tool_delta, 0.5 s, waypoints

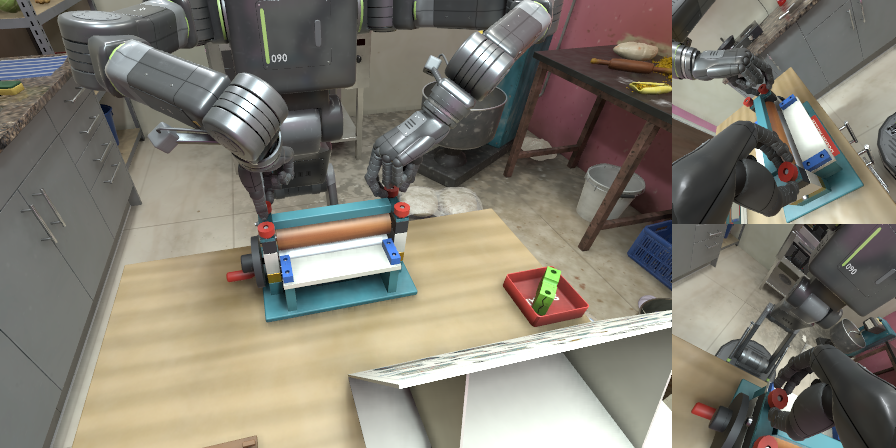R -123 368 491, 1 100 1, -10 0 100, 23, tips 15 27 125, 24 64 126, 6 66 126, -10 40 66, -22 39 59. L 95 370 538, 0 100 0, 97 0 25, 22, tips 15 -30 124, 24 -67 125, 6 -67 125, -10 -40 65, -21 -39 59. Base. Camera 1429, -1 64 76, 100 1 0

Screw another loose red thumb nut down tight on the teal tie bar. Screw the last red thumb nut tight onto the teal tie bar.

R502499501500501552481t501516496i498494498m500493498r500500496l501501496 L499499501500500552481t501487496i499507499m499507498r500500495l501499495 B500500500
